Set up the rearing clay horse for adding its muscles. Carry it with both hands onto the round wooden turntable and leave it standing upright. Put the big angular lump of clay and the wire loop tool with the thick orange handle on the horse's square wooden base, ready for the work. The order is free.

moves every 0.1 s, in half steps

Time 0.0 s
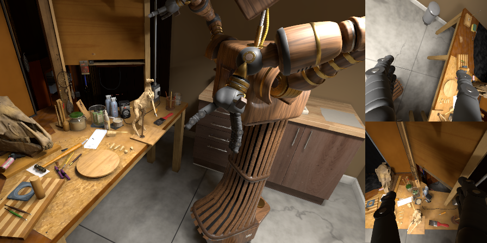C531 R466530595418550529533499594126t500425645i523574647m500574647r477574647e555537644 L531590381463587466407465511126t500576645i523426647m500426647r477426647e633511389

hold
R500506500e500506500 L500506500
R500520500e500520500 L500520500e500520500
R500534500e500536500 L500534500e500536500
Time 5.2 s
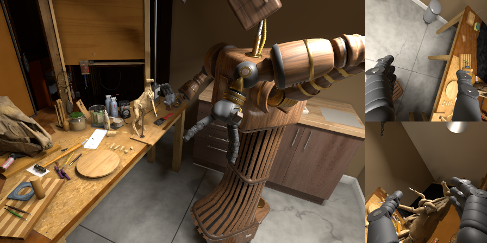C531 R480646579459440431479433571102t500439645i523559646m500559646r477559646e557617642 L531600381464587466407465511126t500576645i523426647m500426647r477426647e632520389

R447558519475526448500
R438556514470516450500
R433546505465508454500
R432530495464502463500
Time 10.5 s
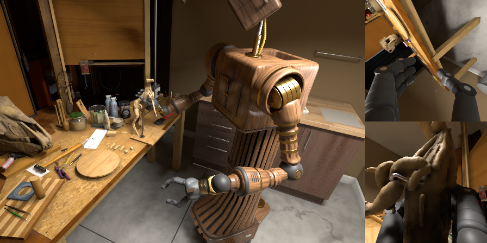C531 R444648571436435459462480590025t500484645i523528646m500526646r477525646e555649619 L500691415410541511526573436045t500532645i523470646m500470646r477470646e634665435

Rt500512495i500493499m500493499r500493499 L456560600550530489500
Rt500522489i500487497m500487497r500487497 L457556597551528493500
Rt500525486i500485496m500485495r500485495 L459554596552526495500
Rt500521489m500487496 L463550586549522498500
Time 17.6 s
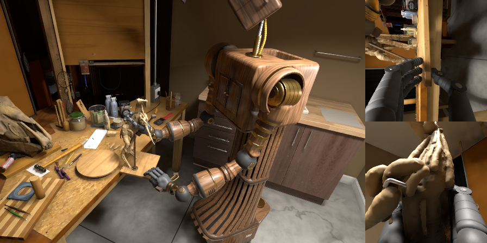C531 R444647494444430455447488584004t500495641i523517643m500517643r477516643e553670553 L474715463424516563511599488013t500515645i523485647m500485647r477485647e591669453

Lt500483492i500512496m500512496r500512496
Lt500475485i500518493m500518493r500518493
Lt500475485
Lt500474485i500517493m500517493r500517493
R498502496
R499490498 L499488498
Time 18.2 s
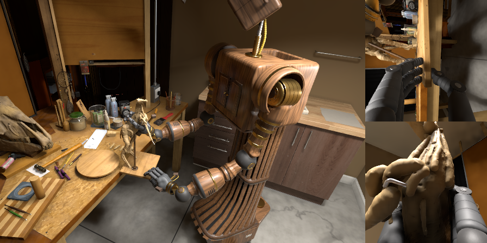C531 R444647494444430455447488584004t500495641i523517643m500516643r477516643e553670553 L474715463424516563511599489009t500513644i523487646m500487646r477487646e591669453

R499472498 L499470498
R497448497 L496450500
R496436500 L492440501
R478448499496502500500 L468452496500504500500
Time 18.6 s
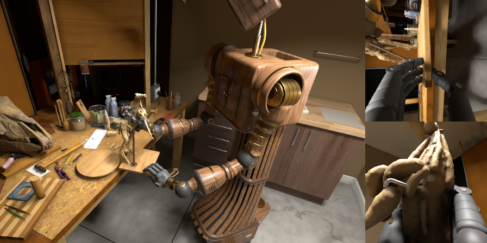C531 R442638493444430456447489584004t500495641i523517643m500516643r477516643e554670553 L473706463424516563512599488009t500514644i523487646m500487646r477487646e594669455

R452468495497506499500 L440472491500506500500
R431484491497508499500 L419486485500508500500
R424492490497508499500 L415494485500508500500
R425492489 L418494488
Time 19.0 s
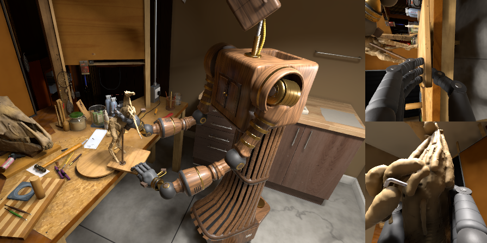C531 R427636492442429459451489587004t500495641i523517643m500516643r477516643e542667550 L456704459428516567511599488008t500514645i523488646m500488646r477488646e577665448

R425490489497500497500 L427492492499500498500i500514494m500514494r500515494
R425492489496496495500 L433490496498494496500
R422494486498492494500 L437492497497490497500
R421498484498490494500 L440494498497488497500
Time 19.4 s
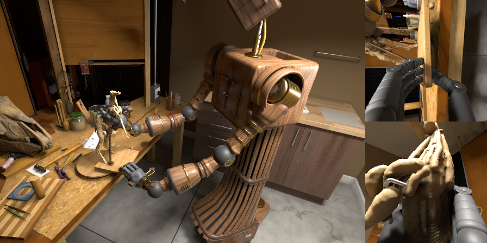C531 R410637489443430456447490584004t500495641i523517643m500516643r477516643e524661546 L441703458425518563513598488009t500514645i523488646m500488646r477488646e561657444

R423498483496488495500 L445494500498488496500
R435500485496488495500 L454498500498488496500
R447504488498492494500 L461502501498490496500
R468510492498496496500 L477510501
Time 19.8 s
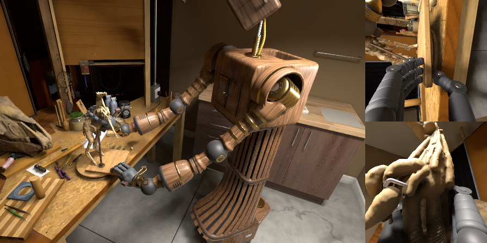C531 R396639486444432453441493580004t500495641i523517643m500516643r477516643e506648542 L432705457421520557517598488009t500514645i523488646m500488646r477488646e552651442

R488512497 L490516502
R498508496 L496512502500498500500
R500506500 L501508502
R498506501497500497500t500509497i500492498m500490497r500489497
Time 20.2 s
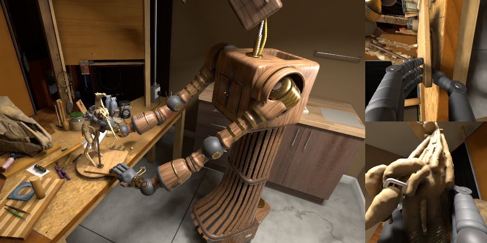C531 R396640486445431452440492580004t500495641i523517643m500516643r477516643e500643540 L431706457420520556516598489009t500514644i523487646m500487646r477487646e546645440

hold
Rt500507497i500494498m500491497r500491497
Rt500503499i500497499m500496499r500496499
Rt500499500i500501500m500501500r500501500
Rt500499500i500502500m500502500r500502500
Rt500498500i500503500m500503500r500503500
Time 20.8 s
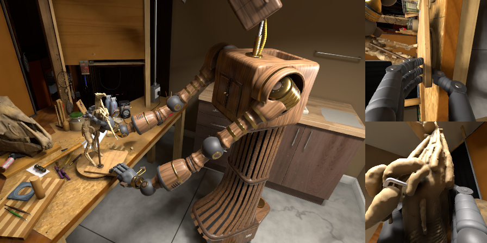C531 R396640486445432452440492580010t500492642i523519643m500519643r477519643e501643540 L431706457420520556516598489009t500514644i523487646m500487646r477487646e546645440

Rt500497500i500503500m500503500r500503500
Rt500481502i500513502m500512502r500512502
Rt500466502i500525503m500524503r500524503
Rt500459501i500530502m500532502r500536501
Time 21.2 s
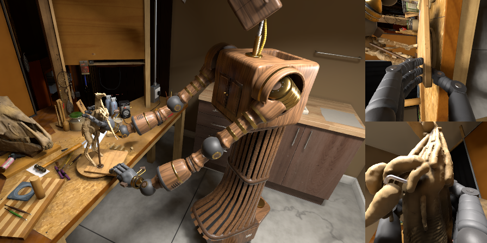C531 R396641486444432453440494580036t500478644i523531646m500531646r477530645e501643540 L431706457420520556516598489009t500514644i523487646m500487646r477487646e546645440

Rt500464501i500527501m500528501r500531501
Rt500475500i500522500m500522500r500522500
Rt500485500i500512500m500511500r500508500
Ri500503500m500502500r500499500
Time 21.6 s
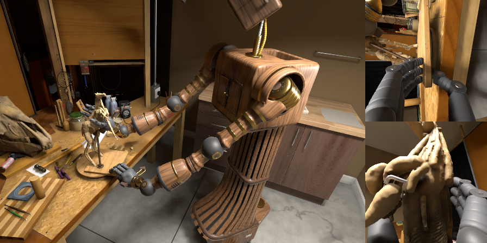C531 R396641486444432453440494580102t500442645i523561647m500561647r477562647e501643540 L431706457420520556516598489009t500514644i523487646m500487646r477487646e546645440

Ri500498500r500497500
Rt500498500
hold
hold
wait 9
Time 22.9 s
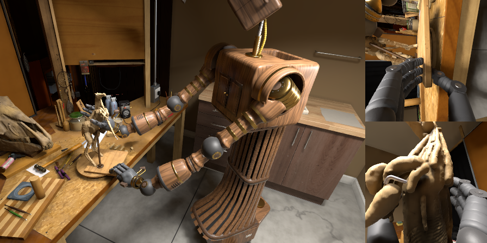C531 R396641486444431453440494580103t500439645i523559647m500560647r477559647e501643540 L431706457420520556516598489009t500514644i523487646m500487646r477487646e546645440

R511516510503500497500
R524532520506500493500
R535542531508502488500
R543540538508502488500 L502506504
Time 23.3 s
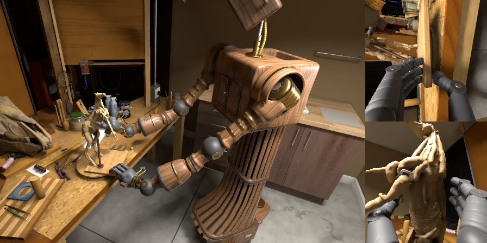C531 R402648491439438451441494580103t500439645i523559647m500560647r477559647e510653545 L431706457420520557516598489009t500514644i523487646m500487646r477487646e546645440

R546542541512504488500
R541542539518510492500 L500506500
R531540541530524498500
R522536545540536502500
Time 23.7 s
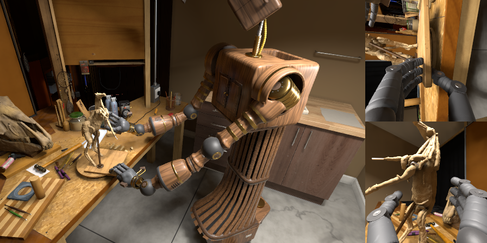C531 R410656500430450449451481585103t500439645i523559647m500560647r477559647e527663556 L431706457420520556516598489009t500514644i523487646m500487646r477487646e546645440

R518534551548542501500
R513536555552542499500t500504500i500496500m500497500r500496500 Lt500479490i500512496m500512496r500512496
R509538555554538498500t500512500i500489500m500489500r500488500 L501502502t500493497i500504499m500504499r500504499
R504538555556532498500i500489500m500489500r500488500 L501500502t500501500i500499500m500499500r500499500
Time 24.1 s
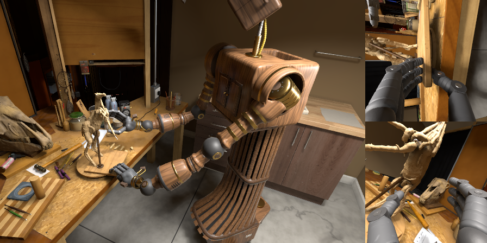C531 R412665512416469455476447582091t500445645i523553647m500553647r477552647e539667565 L431706457420520556516598489010t500515645i523487647m500487647r477487647e546646440

R502534554559528496500t500509500i500489500m500489500r500488500 Lt500502500i500498500m500498500r500498500
R499532548561524495500t500505500i500488500m500489500r500488500 Lt500503500i500497500m500497500r500497500
R498530545563518494500t500505500i500488500m500488500r500489500 Lt500504500i500496500m500496500r500496500
R496526541562512493500t500506500i500495500m500490500r500495500 Lt500507500i500493500m500493500r500493500
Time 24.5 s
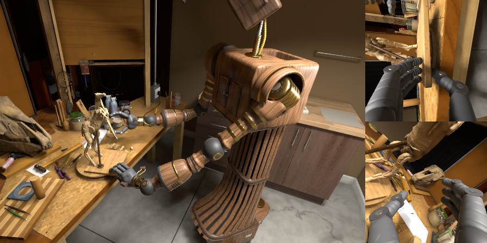C531 R411672521409490460484419557073t500451645i523540647m500542647r477540647e544668575 L431706457420520556517598488016t500518645i523484647m500484647r477484647e547647441

R495520533556508493500t500508500i500495500m500495500r500496500
R494516527545504493500t500509500m500497500
R494516522541502493500t500502500i500496500m500497500r500496500
R493516525550498494500t500501500i500499500m500499500r500499500 L511500491
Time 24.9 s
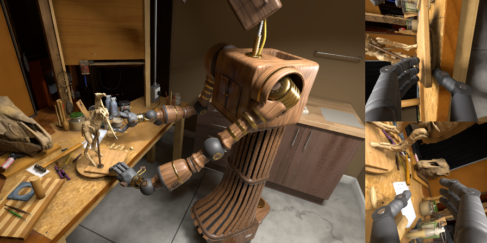C531 R410676528407509463482405524060t500459645i523536647m500536647r477536647e544666581 L431706457420521556517598488027t500523645i523478647m500478647r477478647e547647441

R490518533560496492500t500504500i500498500m500498500r500498500 L526500480
R491518534565494489500t500514498i500493499m500493499r500494499 L542500471
R491518534565492489500t500504500i500500499m500500499r500501500 L549496468
R491516534564488487500i500502500m500502500r500502500 L556494463
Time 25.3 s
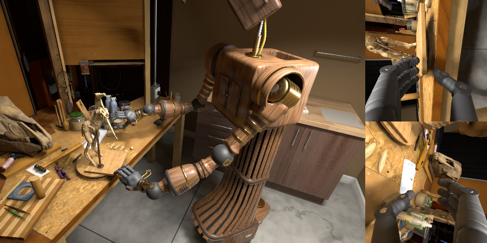C531 R408681535410531468475406478048t500466644i523532646m500532646r477533646e540664586 L439706452420521556517598488028t500523645i523478647m500478647r477478647e559656442

R491516534563484486500 L560490458t500503500i500498500m500498500r500498500
R490516533560482483500r500501500 L567484453t500511500i500489500m500489500r500489500
R490514533559478481500 L573478451t500516500i500485500m500485500r500485500
R493512529558474479500 L576474449m500487500
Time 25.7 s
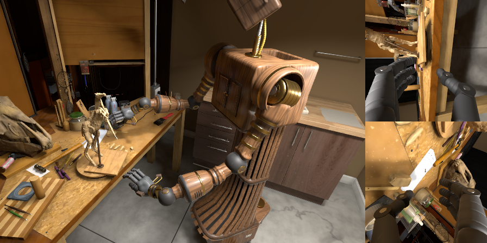C531 R406685543420555477471430435054t500463645i523535647m500535647r477535646e532661588 L453703442420521556517598488044t500531645i523469647m500469647r477469647e575664440

R494510527556470478500 L576474449
R493508525551466478500 L568476455
R496506521549462477500 L559478461
R496504517546458476500 L546482471i500499500r500499500
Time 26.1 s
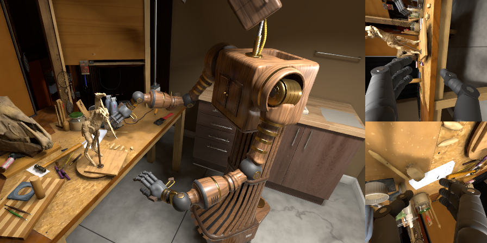C531 R406688548438577485487471405055t500463645i523535647m500535647r477535646e523657587 L470697431420521556517598488059t500539645i523463647m500462647r477463647e591667435

R497504512542456477500 L531490480
R495502509537458480500 L512496488
R495500504529462481500
R498498501522472486500 L500498500
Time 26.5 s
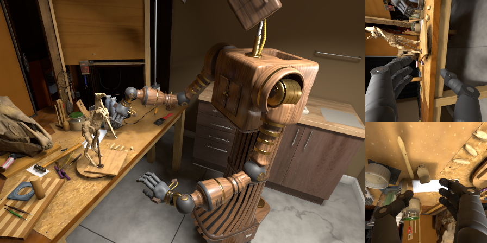C531 R405689550454588489514495401055t500463645i523535647m500535647r477535646e513653582 L472696429420521557517598488059t500539645i523462647m500462647r477462647e595667432

R500498500516480491500
R502500499507488495500
L502500499
hold
R500498500
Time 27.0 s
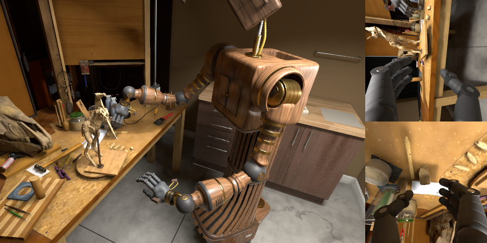C531 R405689550457590490521499402055t500463645i523535647m500535647r477535646e511652580 L473696429420521556517598488059t500539645i523462647m500462647r477462647e595668432

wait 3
R500498500
hold
hold
R498516501502500499500
R494536501
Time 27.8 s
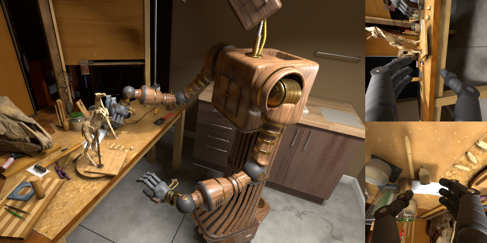C531 R405690550457590491521500402055t500463645i523535647m500535647r477535646e511652579 L473696429420521556517598488059t500539645i523462647m500462647r477462647e595668432

R489554500
R486560502501500502500
R487556501
R491544500
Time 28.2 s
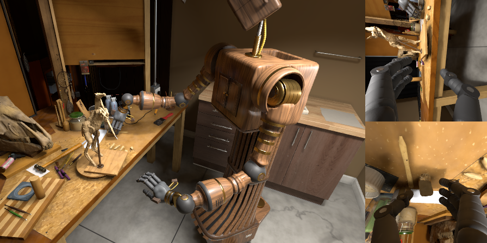C531 R402702550457590491521500402055t500463645i523535647m500535647r477535646e510653576 L473696429420521556517598488059t500539645i523462647m500462647r477462647e595668432

R493532499
R495524498
R497514499
hold
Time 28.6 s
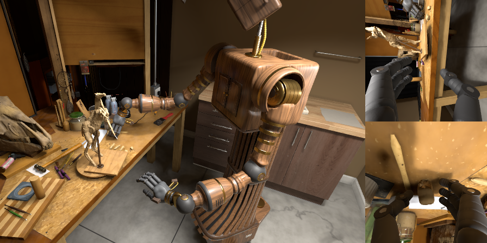C531 R401708550457590491521500402055t500463645i523535646m500535647r477535646e509652574 L473696429420521556517598488059t500539645i523462647m500462647r477462647e595667432

hold
Rt500504500i500496500m500496500r500496500
Rt500505500i500495500m500495500r500495500
Rt500505500m500495500r500495500
Rt500505500i500495500m500495500r500495500
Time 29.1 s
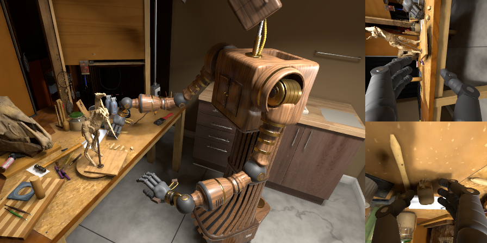C531 R401708550457590491521500402047t500467645i523533646m500531647r477531647e509652574 L473696429420521556517598488059t500539645i523462647m500462647r477462647e595667432

Rt500505500i500495500m500495500r500495500
Rt500505500m500495500r500495500
Rt500505500i500495500m500495500r500495500
Rt500505500i500495500m500495500r500495500
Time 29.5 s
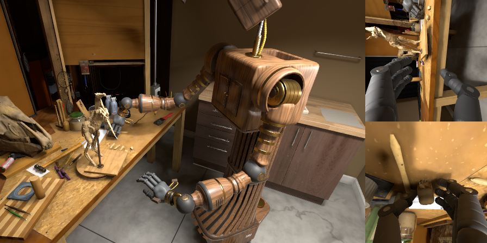C531 R401708550457590491521500402036t500472645i523531646m500526647r477526647e509652574 L473696429420521556517598488059t500539645i523462647m500462647r477462647e595668432

Rt500505500m500495500r500495500
Rt500505500i500495500m500495500r500495500
Rt500505500m500495500r500495500
Rt500506500i500495500m500494500r500495500
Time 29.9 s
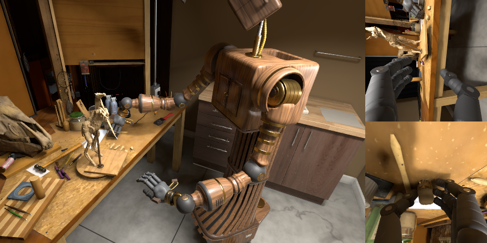C531 R401707550457590491521500402029t500475645i523526646m500522647r477522647e509652574 L473696429420521556517598488059t500539645i523462647m500462647r477462647e595668432

Rt500501499i500495500r500494499
Rt500501499i500495500m500498499r500493499
Ri500495500
Ri500495500r500493499
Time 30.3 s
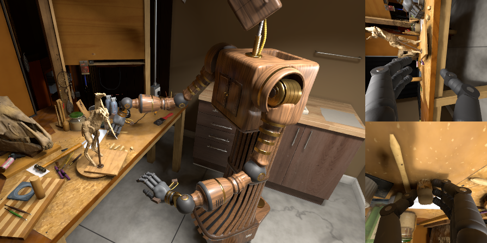C531 R401707550457590491521500402029t500474645i523520646m500521647r477520647e510653574 L473696429420521556517598488059t500539645i523462647m500462647r477462647e595668432

Rt500502499i500495500r500499499
Ri500495500
Rt500501500i500495500m500499500
Ri500495500
Ri500495500r500499500
Ri500494500
hold
Ri500493500
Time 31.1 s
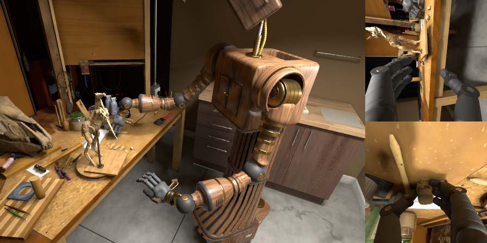C531 R401707549457590491521500402030t500473646i523515647m500521647r477521647e509652574 L473696429420520556517598488059t500539645i523462647m500462647r477462647e595667432

Ri500493499
Ri500492499
Rt500502499i500491499
Ri500496499
Rt500506498i500495498m500497499r500497499
Rt500510498i500494497m500496499r500496499
Rt500512497i500492497m500495499r500495499
Rt500511497
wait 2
R502486504
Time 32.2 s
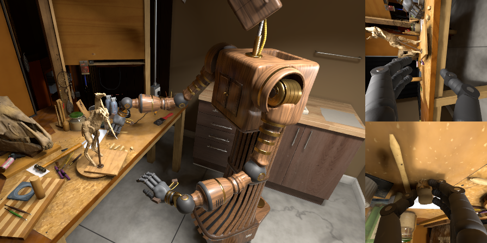C531 R401707549457590491521500402027t500475645i523513647m500519647r477519647e509652574 L473696429420520556517598488059t500539645i523462647m500462647r477462647e595668432

R503464501
R503440488
R512428473t500507498i500494498m500496499r500497499
R518428455t500508498
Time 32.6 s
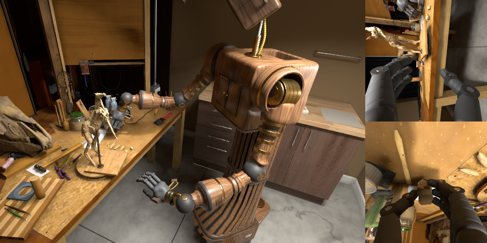C531 R402696547457590491521500402027t500475645i523512647m500519647r477519647e510652574 L473696429420521556517598488059t500539645i523462647m500462647r477462647e595668432

R522438440t500509498r500496499
R528462424t500510497i500493498m500495499
R533484411500502500500
R537496403
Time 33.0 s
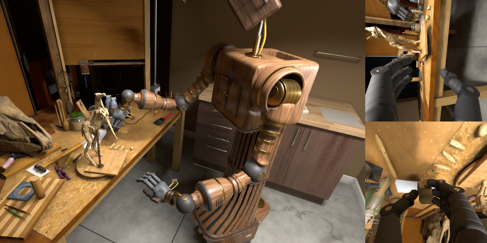C531 R407688534457590491521500402027t500475645i523512647m500519647r477518647e512655564 L473696429420521556517598488059t500539645i523462647m500462647r477462647e595668432

R538500403500502500500m500495498r500496498
R540500402500502500500
R538502403500502500500
R538502403500502500500r500496499
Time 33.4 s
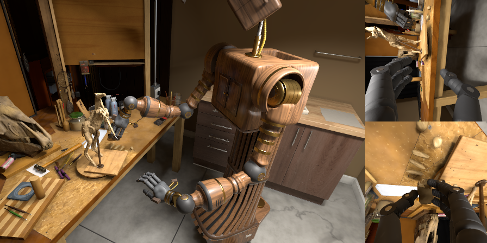C531 R415688512457590492519501402026t500475645i523511647m500518647r477518646e518658546 L473696429420521556517598488059t500539645i523462647m500462647r477462647e595668432

R536502406500502500500
R527510416500502500500
R517522434500502500500
R501532462
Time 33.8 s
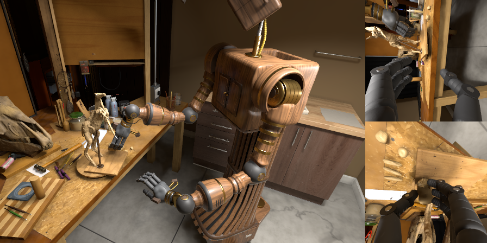C531 R422691492457590493517501402026t500475645i523511647m500518646r477518646e524656531 L473696429420521556517598488059t500539645i523462647m500462647r477462647e595668432

R488536488
R487528499
R492518501
R496508500
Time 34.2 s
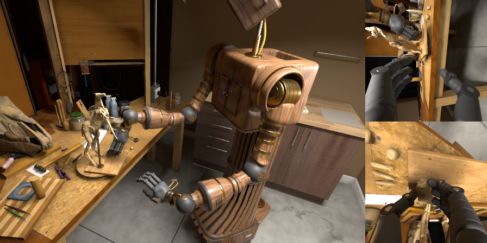C531 R420697490457590493517501401026t500475645i523511647m500518646r477518646e522655531 L473696429420521556517598488059t500539645i523462647m500462647r477462647e595668432

hold
hold
hold
R500502500m500496499
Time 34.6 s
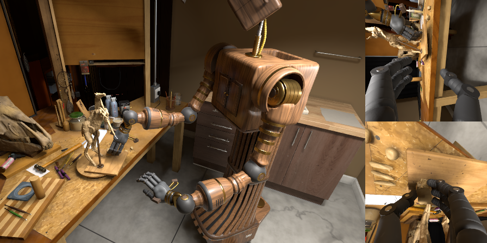C531 R420697490457590493517501402026t500475645i523511647m500518646r477518646e522655531 L473696429420521556517598488059t500539645i523462647m500462647r477462647e595667432

Rt500506498i500501499m500501500r500501500
Rt500497499i500513499m500509500r500510500
Rt500491499i500517499m500515500r500515500
Rt500489500i500520499m500514500r500515500
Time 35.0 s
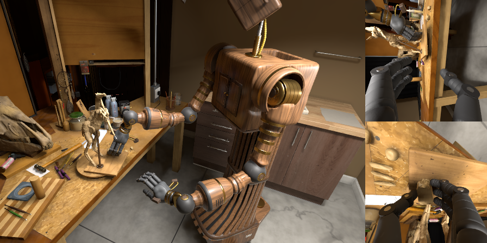C531 R420698490457590493517501402035t500473644i523520646m500525646r477525646e522655531 L473696429420521556517598488059t500539645i523462647m500462647r477462647e595668432

Rt500489500i500518500m500509500r500509500
Rt500495500i500514500
Ri500510500m500501500r500501500
R501496502i500506500
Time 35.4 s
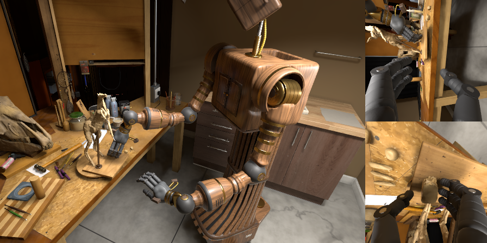C531 R420698490457590493517501402052t500464645i523538646m500534646r477534646e522655531 L473696429420521556517598488059t500539645i523462647m500462647r477462647e595668432

R507480501i500498500
R517462504i500495500
R524450511497504499500
R528448525495510498500
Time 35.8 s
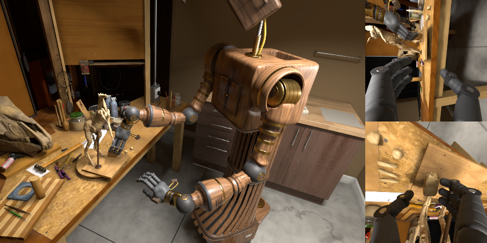C531 R422692491457590493517500401052t500464645i523536646m500534647r477534646e524657531 L473696429420521556517598488059t500539645i523462647m500462647r477462647e595668432

R527460552490518498500
R525478577488526497500
R523486584488530497500
R522486580489530496500 L501498502
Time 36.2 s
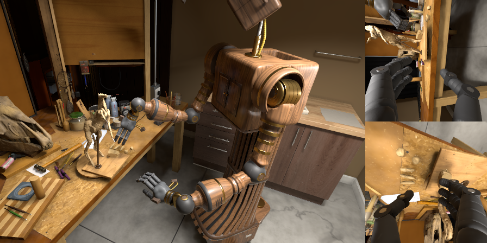C531 R428684505457590493499491400052t500464645i523535646m500534647r477534646e528661541 L472697429420521557517598488059t500539645i523462647m500462647r477462647e595668432

R518490562494522496500
R513494540497514497500 L501500497
R505498517499508498500
hold
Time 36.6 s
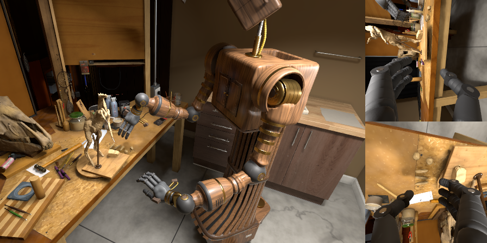C531 R431683515458591495486488402052t500464645i523535646m500534647r477534646e529663549 L473696429420521556517598488059t500539645i523462647m500462647r477462647e595667432

hold
hold
R502498504
hold
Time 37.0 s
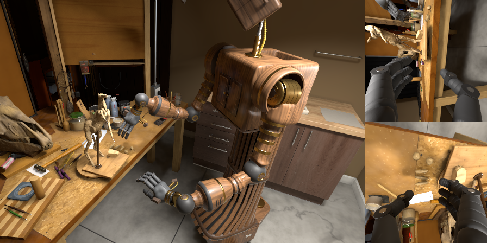C531 R431683515458591495486488402052t500464645i523535646m500534647r477534646e529663549 L473696429420521556517598488059t500539645i523462647m500462647r477462647e595668432

Rt500498501i500503501m500502501r500504501
R500500500t500489504i500517502m500512503r500516502
Rt500477504i500538500m500526503r500545497
Rt500467501i500554489m500533500r500550491
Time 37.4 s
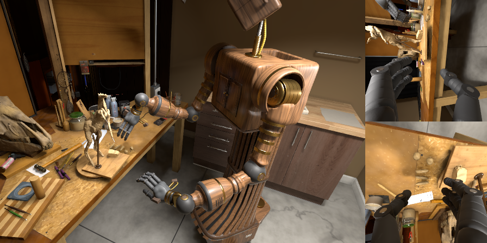C531 R431683515458591495486488402074t500454648i523552649m500546650r477553649e529663549 L473696429420521556517598488059t500539645i523462647m500462647r477462647e595668432

Rt500470497i500548482m500528497r500548482
R500500500t500481496i500525487r500523488
Rt500490497i500513491r500513491
Ri500508494r500508494
